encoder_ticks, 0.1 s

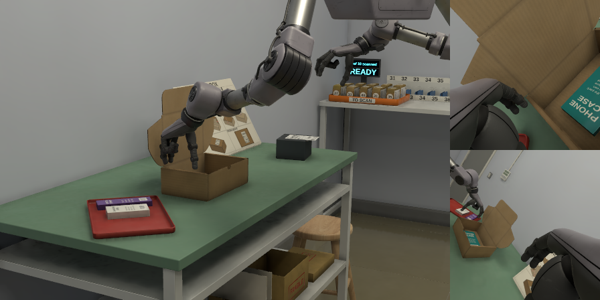R joints -19 45 138 74 -55 -34, 358 -200 1168, 18 33 -93, 44 82 38, 74, tips 15 2 124, 25 91 126, 5 91 125, -11 40 66, -27 38 60. L joints -33 33 108 9 -40 34, 320 436 965, 0 0 -100, -98 -20 0, 92, tips 15 7 124, 25 -100 125, 5 -100 125, -11 -40 66, -27 -38 59. Torso joints 689. Base. Camera -1195 1422 1379, 78 -59 -21, -60 -80 0
1833,2558,3623,2892,1425,1660,74,15,2,124,25,91,126,5,91,125,-11,40,66,-27,38,60,1678,2427,3282,2145,1591,2433,92,15,7,124,25,-100,125,5,-100,125,-11,-40,66,-27,-38,59,689,0,0,2048

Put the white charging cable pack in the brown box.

1833,2558,3623,2891,1424,1661,74,15,2,124,24,92,126,5,91,125,-11,40,66,-27,38,60,1605,2559,3241,2211,1720,2468,92,15,6,124,26,-99,125,5,-100,125,-11,-40,66,-27,-38,59,689,0,0,2048
